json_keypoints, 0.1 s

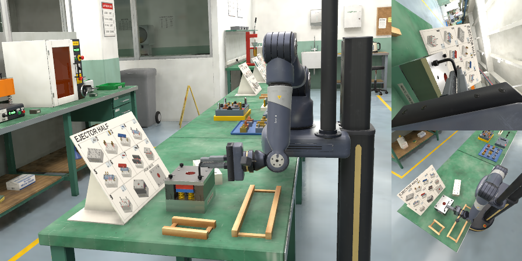R 318 420 147, 100 6 -2, 2 1 100, 6. Base. Camera 6 1712 531, 25 -95 -21, -97 -24 -5
{"arm": {"points": [198.5, 412.7, 149.7, 318.0, 419.7, 133.9, 318.6, 420.1, 159.8]}, "base": [0.0, 0.0, 0.000]}

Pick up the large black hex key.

{"arm": {"points": [196.9, 416.5, 148.4, 316.5, 420.2, 135.5, 317.0, 420.5, 155.5]}, "base": [0.0, -0.1, 0.000]}
